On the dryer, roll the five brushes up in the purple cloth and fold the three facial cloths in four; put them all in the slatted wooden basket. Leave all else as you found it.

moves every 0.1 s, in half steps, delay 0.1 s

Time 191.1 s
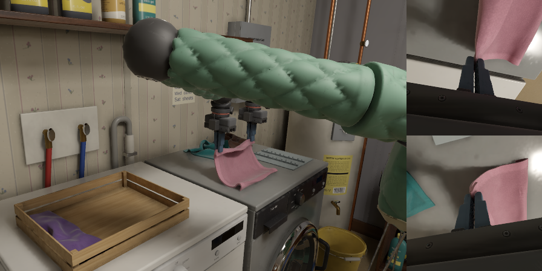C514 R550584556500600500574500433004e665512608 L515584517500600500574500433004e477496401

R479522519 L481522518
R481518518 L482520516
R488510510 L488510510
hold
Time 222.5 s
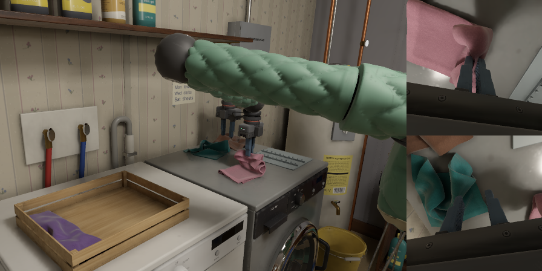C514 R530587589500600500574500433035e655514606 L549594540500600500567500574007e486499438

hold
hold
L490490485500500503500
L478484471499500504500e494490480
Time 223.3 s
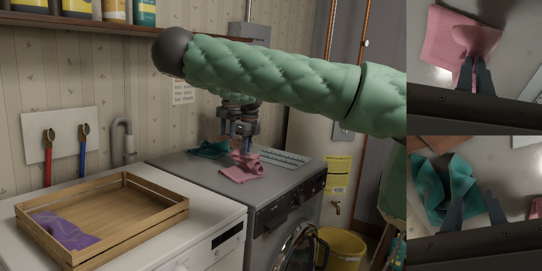C514 R530587589500600500574501433035e655514606 L543591534497600497567504574007e484495432

L478500474493500504500
L481506477493500504500
L482512478495500506500
L482516478495500506500
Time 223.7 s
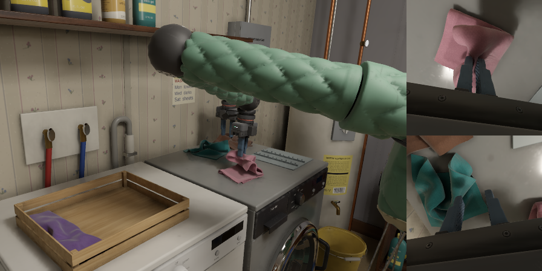C514 R530587589500600500574500433035e655514606 L539592530494600493567509574007e483495429

L485518481495500506500e499508504
L487518482e500510506
L490516485
L491514486
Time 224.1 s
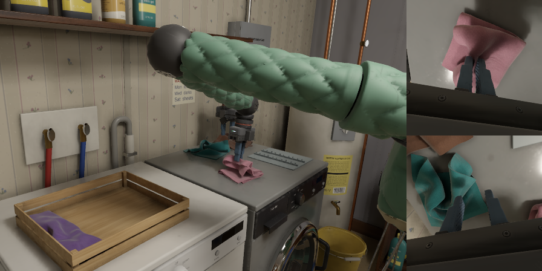C514 R530587589500600500574500433035e655514606 L535596526491599490567513573007e483495428

L494512489
L495512490
L495512490
L496512493
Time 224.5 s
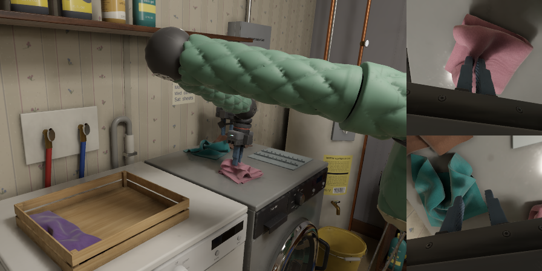C514 R530587589500600500574500433035e655514606 L534599524491599490567513573007e482497427

L497510494
L498510496501500499500
L498510496503500497500
L498510496506500497500
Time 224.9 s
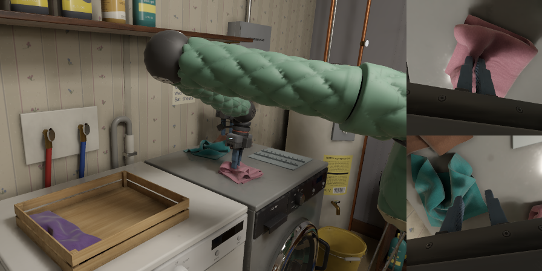C514 R530587589500600500574500433035e655514606 L533602524492599491567512573007e481499426

L500508497507500496500
L501508496505500494500
L501504496504500496500
hold
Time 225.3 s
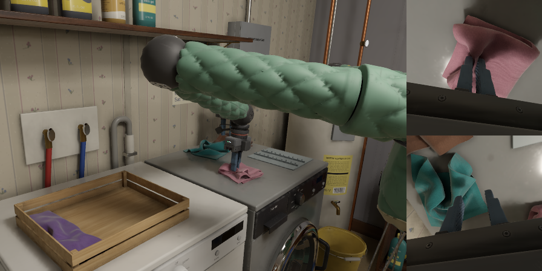C514 R530587589500600500574500433035e655514606 L533604523495600495567508574007e480502423

L501498499
hold
hold
hold
L500500497503500497506
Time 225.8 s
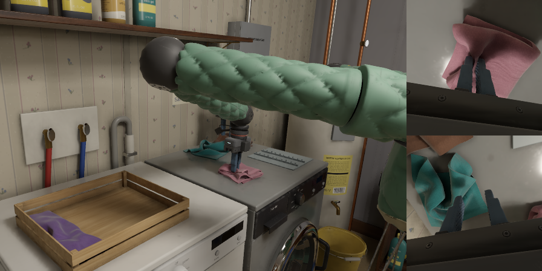C514 R530587589500600500574500433035e655514606 L533604523495600495567507574007e480502423

L498500496505500494515
L496500493505498494500
L496498493504500496509
L496498493503500497500
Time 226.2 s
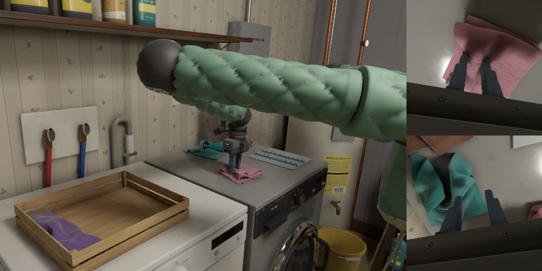C514 R530587589500600500574500433035e655514606 L532605523499600498567502574031e479504419

L497498492503500497508e498506496
L497500492
L496498493503500500505
L494500492
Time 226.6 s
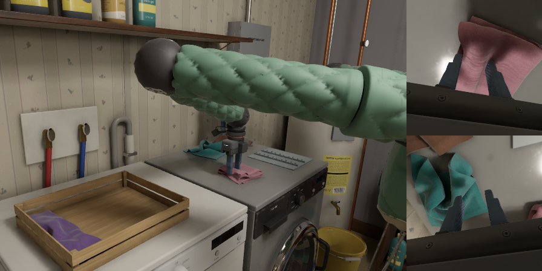C514 R530587589500600500574500433035e655514606 L531605522500600500567500574044e478503417

L494500492500500500503
L495500490
L495498490
L496498493
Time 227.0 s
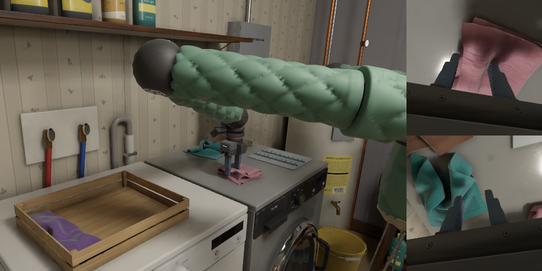C514 R530587589500600500574500433035e655514606 L530605520500600500567500574047e478504415

hold
L500498497
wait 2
L501486499501500499500
L501474499
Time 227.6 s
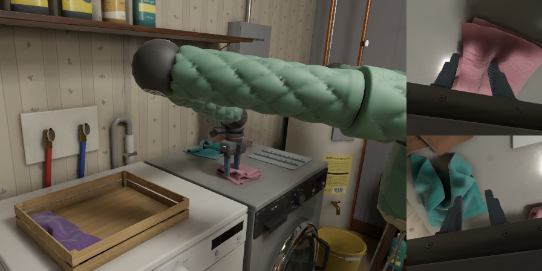C514 R530587589500600500574500433035e655514606 L530605520500600500567500574047e477504414

L504470498
L507476501
L510480507
L515482514
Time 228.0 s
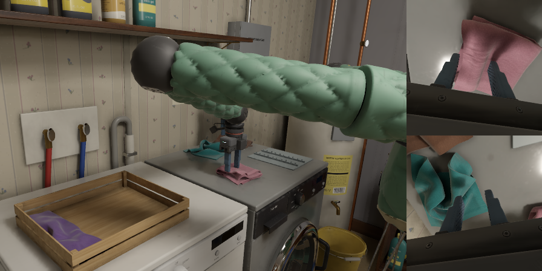C514 R530587588500600500574500433035e655514606 L530600520501600500567499574047e478502414

L523484525
L532486536e513500553
L542490545e518498566
L544490550
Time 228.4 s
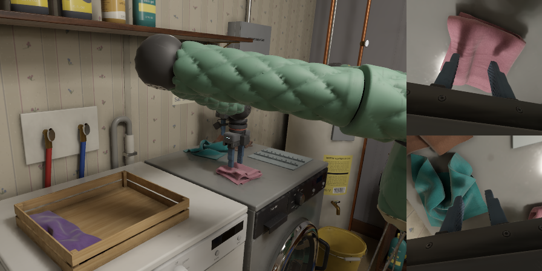C514 R530587589500600500574500433035e655514606 L535598526501600500567500574047e480500422

L532494533501502501500
hold
hold
L498496496
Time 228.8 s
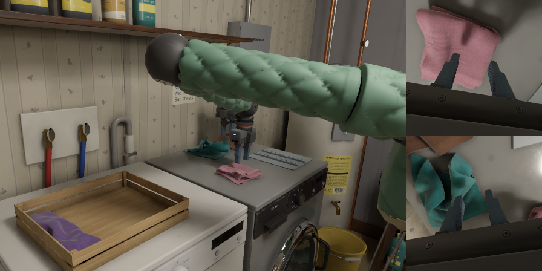C514 R530587589500600500574500433035e655514606 L540597532500600500568500574047e482500427

L500498497
L501508499
L504518498
L506522500
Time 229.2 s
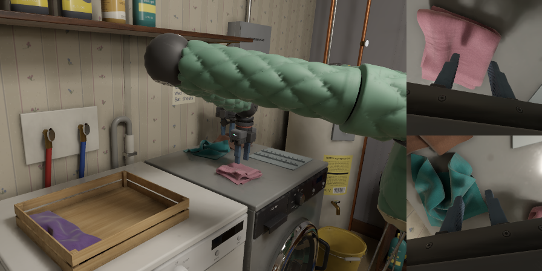C514 R530587589500600500574500433035e655514606 L540599532500600501568500574047e482501428

L504522498500498500500
L504522498
L504520498
L504510498
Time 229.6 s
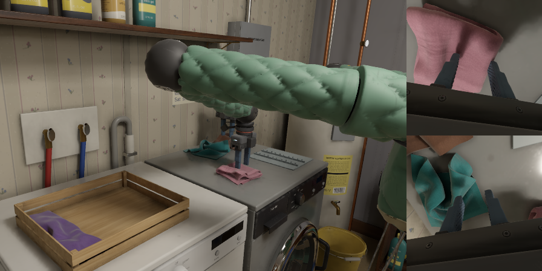C514 R530587589500600500574500433035e655514606 L541604532500600500567500574047e482504430

hold
L501498496499500499497
L501498496499500499508
L500498497500500500500
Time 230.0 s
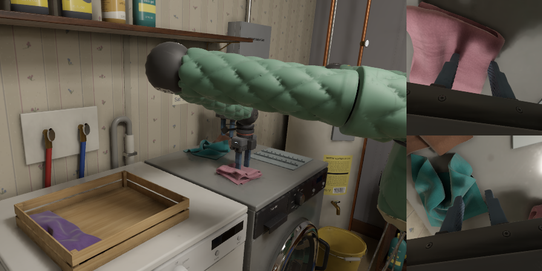C514 R530587589500600500574500433035e655514606 L541605532501600500567500574044e482505430

hold
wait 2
L501500499
L501502499
L500504497
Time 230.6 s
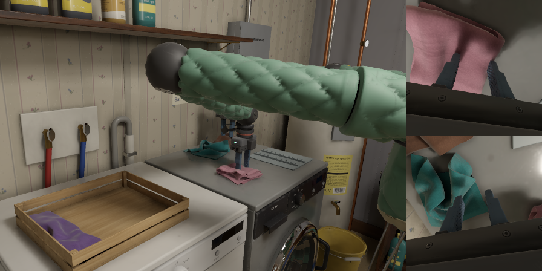C514 R530587589500600500574500433035e655514606 L541605532500600500567500574045e482505430

L500504497
hold
L503500497
L501500496500500500497
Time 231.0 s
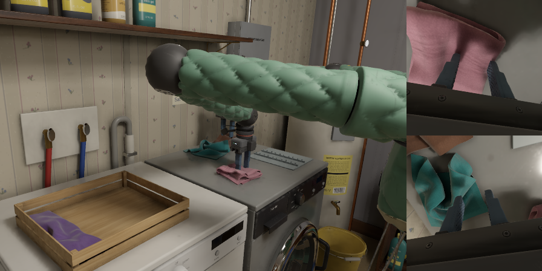C514 R530587589500600500574500433035e655514606 L541606532500600500567500574045e482505430

L498502496
L497502494500500500497
L497502494
L497502492500500500497
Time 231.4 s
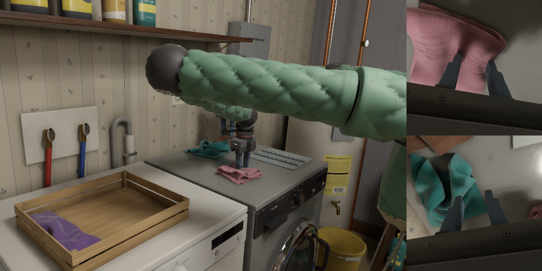C514 R530587589500600500574500433035e655514606 L541606532500600500567500574040e482505430

hold
L496500493500500500497
L496502493
L496502493500500500497
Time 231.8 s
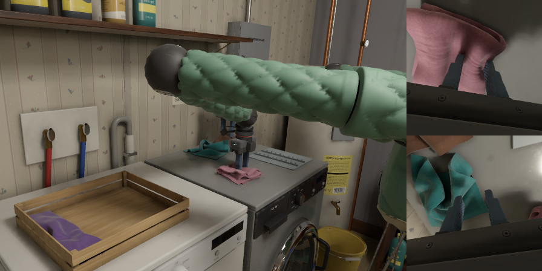C514 R530587589500600500574500433035e655514606 L540606531500600500567500574034e481506429

L496502493
L496502493501500499497
L496504493
L496502493500500500497
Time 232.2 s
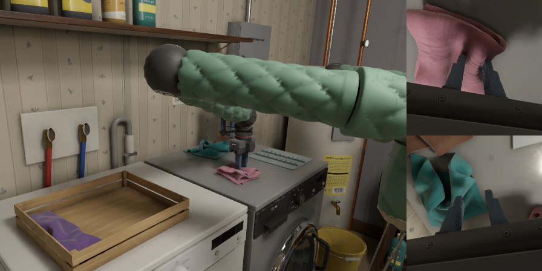C514 R530587589500600500574500433035e655514606 L540607530501600500567500574028e481506428

L496502493
L496502493500500500497
L496504493
L496504493500500500497
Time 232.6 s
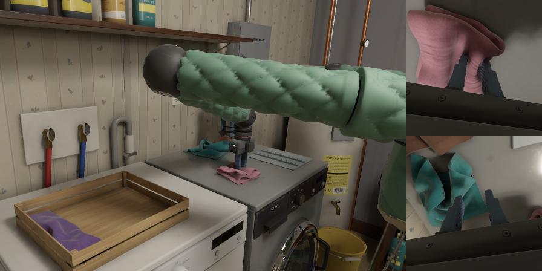C514 R530587589500600500574500433035e655514606 L539607530500600500567500574023e481506427

L495502490
L495502490500500500497
L496504493
L497504494500500500497
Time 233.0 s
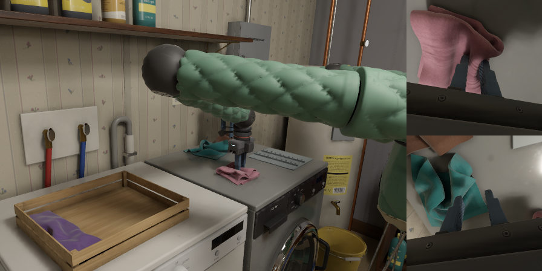C514 R530587589500600500574500433035e655514606 L538607529500600500567500574019e480506426

hold
L498502496500500500497
hold
L498504496500500500497
L498504496500500500497
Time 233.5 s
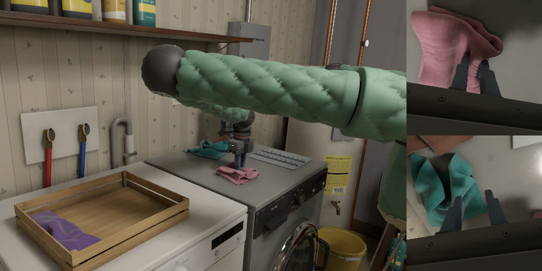C514 R530587589500600500574500433035e655514606 L538607528501600500567500574017e480506425

L500504497500500500497
L500504497500500500497
L500504497500500500497
L498502496500500500497
L498504496500500500497
L500504497500498500497
L500504497500498500497
L500502497500500500497
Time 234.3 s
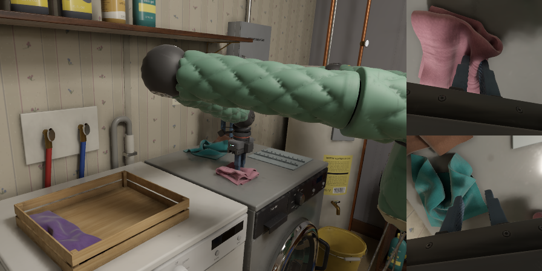C514 R530587589500600500574500433035e655514606 L538607528501600500567500574017e480506425

L498494496501500501497
L498486496501500501497
L497480494500500500497
L497476494500500500497
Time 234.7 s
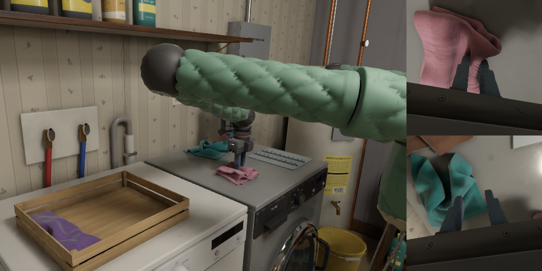C514 R530587589500600500574500433035e655514606 L538605528500600500567500574016e480505424

L497472494500500500497
L496466493500500500497
L491456489500500500497e500480489
L484448485500500500497
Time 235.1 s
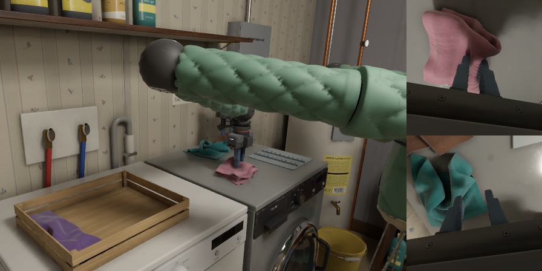C514 R530587589500600500574500433035e655514606 L536598527500600500567500574016e480501422

L477436478500500500497
L469430471500500500497
L464426466500498500497
L461430463500498500497e494476448
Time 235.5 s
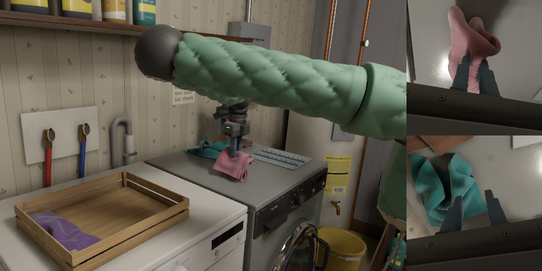C514 R530587589500600500574500433035e655514606 L530585522500600500567500574016e478495411

L458442463500500500497e496480449
L456456462500500500497
L455470460500500500497
L451478459500500500497
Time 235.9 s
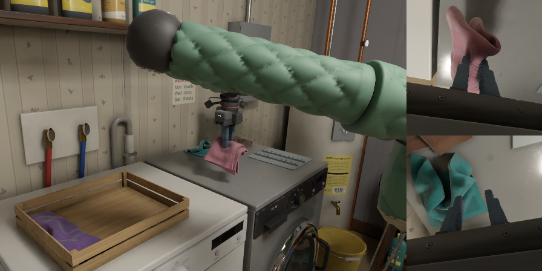C514 R530587589500600500574500433035e655514606 L522576514500600500567500574016e477491399

L445482456500500500497e496504449
L442484454500498500497
L438484449500498500497
L435486447499498501497
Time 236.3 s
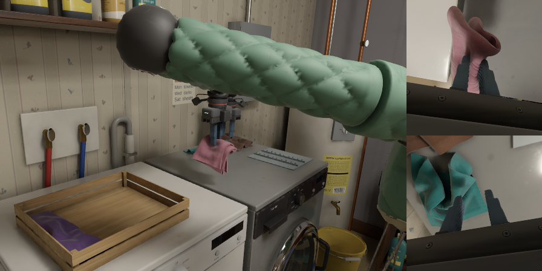C514 R530587588500600500574500433035e655514606 L509573505500600500567499574016e477492384

L431486445499498501497e500512442
L426488444500498500497e501514438
L423488444500498500497e502514439
L423488444500498500497e504514443
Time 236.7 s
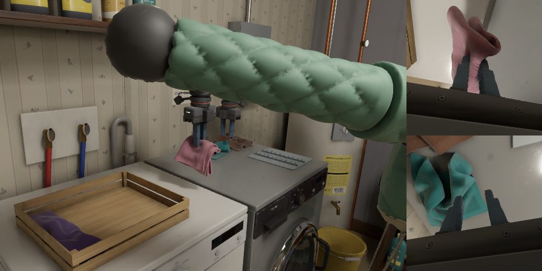C514 R530587588500600500574500433035e655514606 L494571493500600500566500575016e477494369

R503498500 L425490443499498501497e506512447
L423492441499498501497e506516450
L425492443499498501497e506518453
L426490444500498500497e506518459
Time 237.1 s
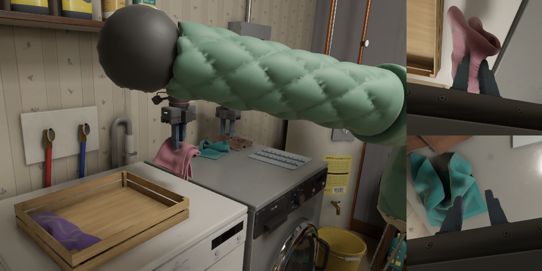C514 R530587588500600500574500433035e655514606 L477569482500600500565500576016e479496356

L426492444500498500497e507514460
L428492446500498500497e506512470
L431494448500498503497e506514470
L435496452500500503497e504514481
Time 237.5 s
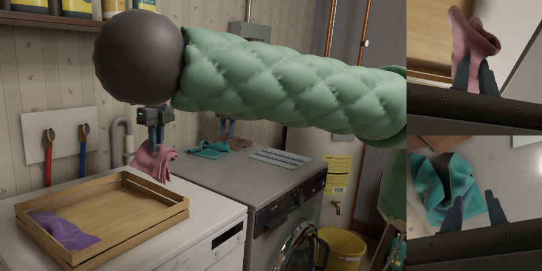C514 R530587588500600500574500433035e655514606 L462569470500600500565500576016e482499345

L435498452499500501497e504514481
L435498452500500500497e504510484
L432500447500498500500
L431500445
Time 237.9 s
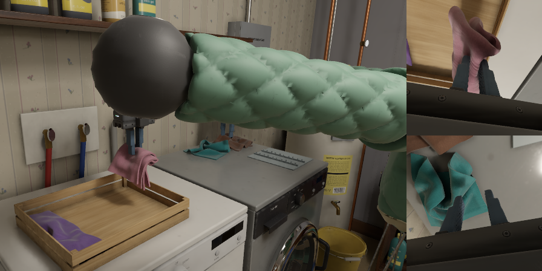C514 R530587588500600500574500433035e655514606 L448569460500600501565499576016e484502338

L429504447499500501497
L429504450499500501497e500508497
L433504451e499504501
L433504451e499506501
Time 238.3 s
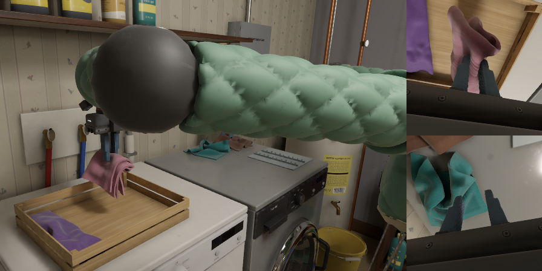C514 R530587588500600500574500433035e655514606 L433571450500600500565500576016e485504334

L438508452500500500497e497512503
L442508456500500500497e496508507
L448506459e495504511
L455508463
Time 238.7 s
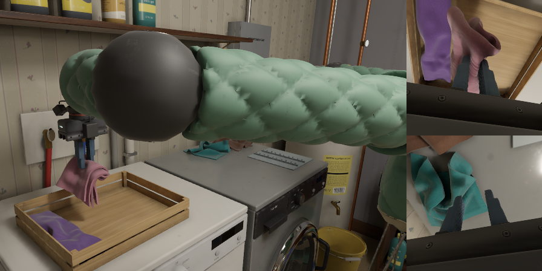C514 R530587588500600500574500433035e655514606 L420573440501600500565500576016e486505331

L464506469
L471506475
L478506479
L484506482
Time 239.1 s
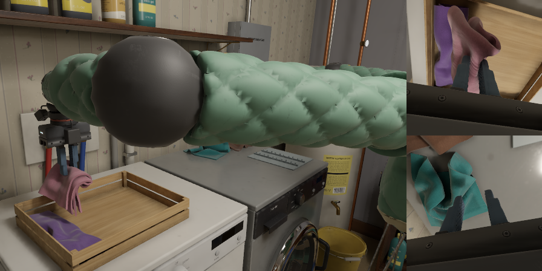C514 R530587588500600500574500433035e655514606 L413575435500600500565500576016e486507331

L487506485
L488508486
L493508490
L496508493
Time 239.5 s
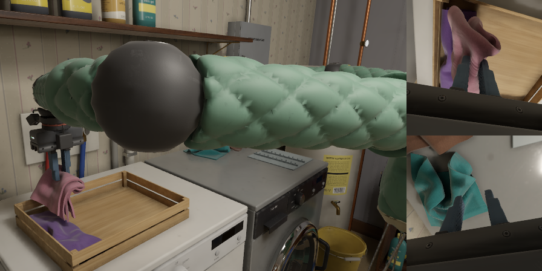C514 R530587588500600500574500433035e655514606 L410578432500600500565500576016e486508330

hold
hold
L504496501501498501500
hold
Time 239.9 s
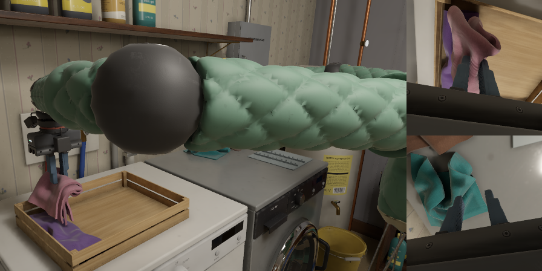C514 R530587588500600500574500433035e655514606 L409579432500600500565500576016e486508330

L503496500500500500497
L503494500500500500497
hold
hold
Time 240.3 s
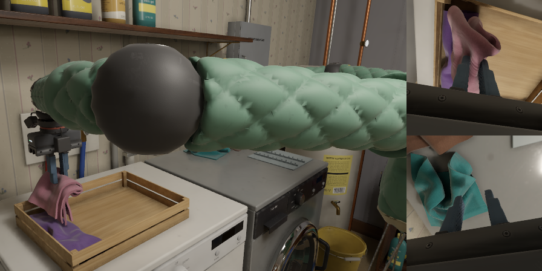C514 R530587588500600500574500433035e655514606 L409579432500600500565500576016e486508330

L503496500500500500497
hold
hold
hold
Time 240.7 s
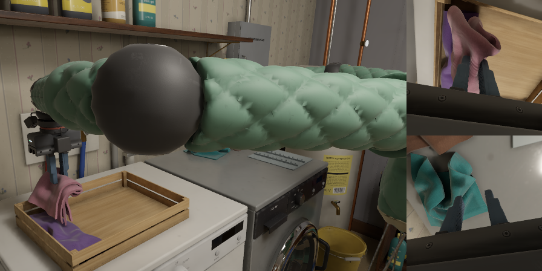C514 R530587588500600500574500433035e655514606 L409579432500600500565500576016e486508330

hold
hold
hold
hold
L509502505
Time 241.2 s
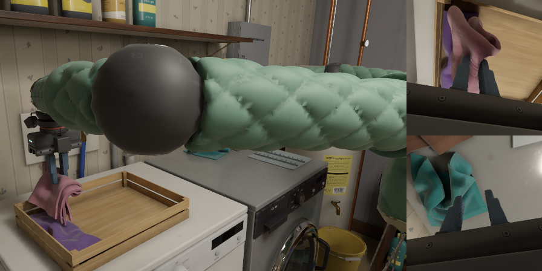C514 R530587588500600500574500433035e655514606 L409579432500600500565500576016e486508330

L513508510501500499500
L516512515503500497500
L516512515504500496500
L516514515504500496497e488498527
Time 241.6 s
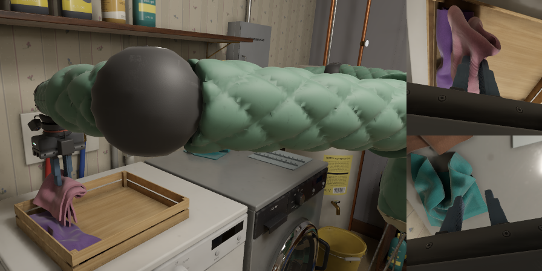C514 R530587588500600500574500433035e655514606 L412582434502600502565497576016e486509331

L516514515504498496497
L519516518504498496497
L520518519504500496497
L520520519507500496497
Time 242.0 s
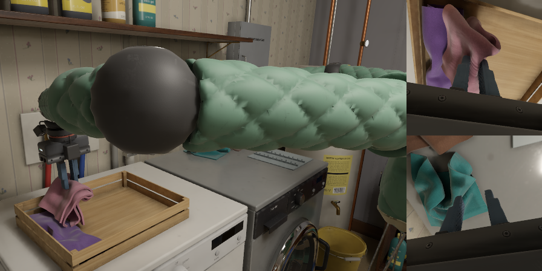C514 R530587588500600500574500433035e655514606 L415586438505600504565493576016e485509332

L522520521507500496497
L522522521507500496497
L522522523505500494497
L522520521504500496497
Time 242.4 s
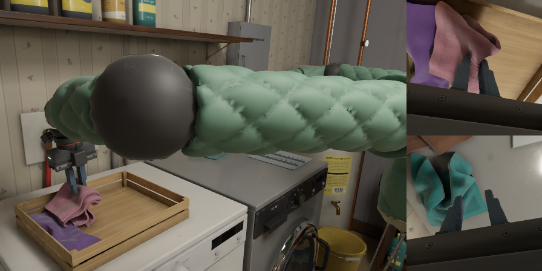C514 R530587588500600500574500433035e655514606 L418591442508599509564488576015e485512333

L520518519503500497497
L522516518501500499497
L519516518500500500497
L517514516500500500497
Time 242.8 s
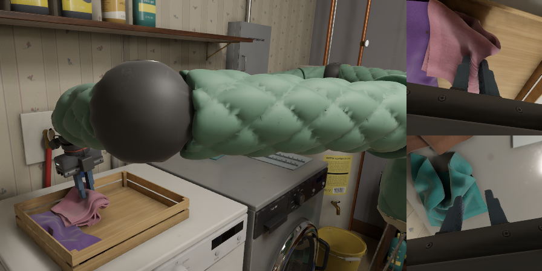C514 R530587588500600500574500433035e655514606 L422596446509599510564487575015e484513335

L517514516499500501497e490498529
L516512515499500501497
L516510515499500501497
L516510512499500501497
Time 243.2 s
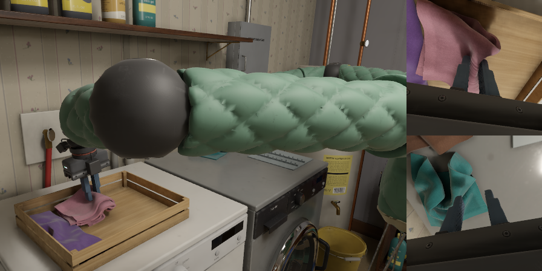C514 R530587588500600500574500433035e655514606 L425599449509599509564488576015e483513337

L514510511497500503497
L513508510497500503497
L513508510496500504497
L510508510495500506497
